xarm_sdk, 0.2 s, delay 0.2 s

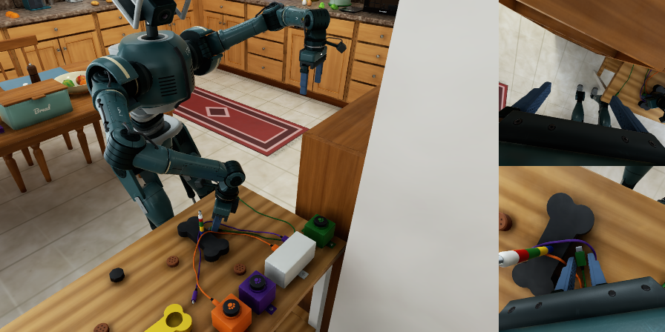R 425 -234 27, -25 -14 -96, -47 88 0, 23. L 526 207 364, 0 0 -100, 0 -100 0, 110. Base. Camera 951 -886 820, -43 70 -56, 85 52 0
right.set_servo_cartesian([425.2, -233.6, 26.7, -179.8, -16.7, -151.8])
right.set_gripper_position(179)
left.set_servo_cartesian([526.1, 207.2, 363.9, 180.0, 0.0, 0.1])
left.set_gripper_position(850)
base.move(0.0, 0.0, 0.0)

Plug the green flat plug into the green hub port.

right.set_servo_cartesian([426.9, -237.5, 23.9, -179.8, -16.7, -154.8])
right.set_gripper_position(203)
left.set_servo_cartesian([526.3, 207.1, 364.2, 180.0, 0.0, 0.1])
base.move(0.1, 0.0, 0.0)
